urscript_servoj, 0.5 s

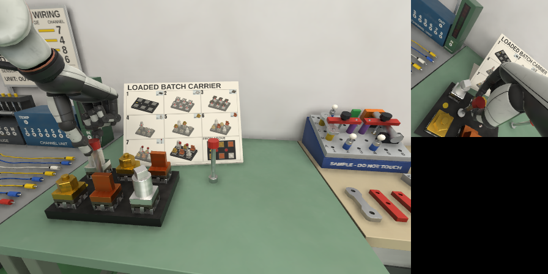R joints 17 -14 118 6 47 -42, 545 -78 982, 2 -1 -100, 100 5 2, 11, tips 17 45 177, 24 92 178, 9 63 99, -14 58 88, -31 58 79. Torso joints 361. Base. Camera 160 -420 1180, 91 13 -40, 14 -99 -1
servoj([0.2891, -0.2384, 2.0615, 0.0984, 0.8145, -0.7255])
rq_move(234)
set_thumb([0.017, 0.045, 0.177])
set_index([0.024, 0.092, 0.178])
set_middle([0.009, 0.063, 0.099])
set_ring([-0.014, 0.058, 0.088])
set_little([-0.031, 0.058, 0.079])
set_torso([0.361])
set_base([0.000, 0.000, 0.0000])

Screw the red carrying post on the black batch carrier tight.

servoj([0.2885, -0.2392, 2.0610, 0.0961, 0.8162, -0.7231])
rq_move(224)
set_thumb([0.013, 0.042, 0.176])
set_index([0.029, 0.095, 0.178])
set_little([-0.030, 0.058, 0.079])
